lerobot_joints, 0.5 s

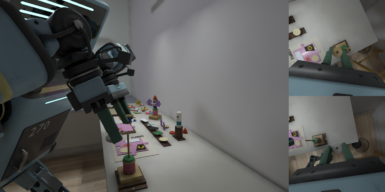R joints 125 61 -62 124 94 -97 40, 465 -254 228, 34 14 -93, 40 -92 0, 35. L joints 152 9 -97 111 -91 77 90, 446 -51 195, 45 -10 -89, -24 -97 -1, 26. Torso joints 336. Base. Camera 568 -563 359, -12 98 -17, 99 12 -2
{"right_j1.pos": 124.5, "right_j2.pos": 60.7, "right_j3.pos": -62.5, "right_j4.pos": 123.8, "right_j5.pos": 93.7, "right_j6.pos": -97.5, "right_j7.pos": 39.7, "right_grip.pos": 31, "left_j1.pos": 152.0, "left_j2.pos": 8.9, "left_j3.pos": -97.2, "left_j4.pos": 111.4, "left_j5.pos": -90.7, "left_j6.pos": 76.9, "left_j7.pos": 90.2, "left_grip.pos": 23, "t1.pos": 335.8, "forward.pos": 0.0, "left.pos": 0.0, "turn_left.pos": 0.0}

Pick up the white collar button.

{"right_j1.pos": 124.7, "right_j2.pos": 60.7, "right_j3.pos": -62.4, "right_j4.pos": 123.8, "right_j5.pos": 93.8, "right_j6.pos": -97.6, "right_j7.pos": 39.7, "right_grip.pos": 28, "left_j1.pos": 152.3, "left_j2.pos": 1.8, "left_j3.pos": -96.3, "left_j4.pos": 106.0, "left_j5.pos": -89.6, "left_j6.pos": 76.2, "left_j7.pos": 89.3, "left_grip.pos": 20, "t1.pos": 334.7, "forward.pos": 0.0, "left.pos": 0.1, "turn_left.pos": 0.0}
